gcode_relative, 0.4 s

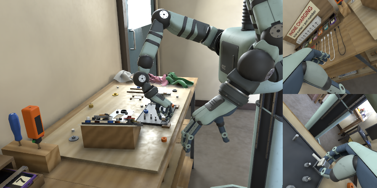R 377 -72 47, 3 -1 -100, -91 41 -3, 16, tips 13 24 104, 21 52 105, 5 53 105, -8 36 47. L 369 411 213, -1 -2 -100, -100 -1 1, 81, tips 13 10 103, 18 -89 104, 3 -89 105, -11 -90 102. Base. Camera 557 897 527, -8 -93 -35, -99 11 -6

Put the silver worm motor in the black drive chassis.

T1 G91 G1 X1.4 Y3.1 Z-7.2 A0.0 B0.0 C-1.5 S1.0
